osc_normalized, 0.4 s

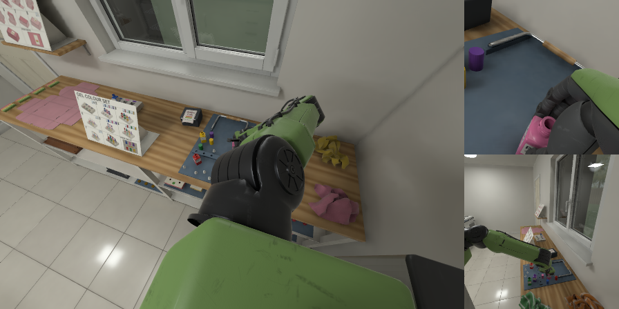R 229 -607 809, 22 7 -97, 28 -96 0, 28, tips 15 25 124, 24 68 125, 7 68 125, -10 41 60. Base. Head -72 56. Camera 72 -68 1541, 17 -53 -83, -95 -31 0

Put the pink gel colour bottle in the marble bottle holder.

[0.075, -0.117, 0.201, 0.047, 0.012, -0.003, 0.71, -0.010, -0.086, 0.039, 0.005, 0.041, 0.012, 0.003, 0.044, 0.019, 0.000, 0.004, -0.009, 0.000, 0.000, 0.000, 0.000, 0.000]
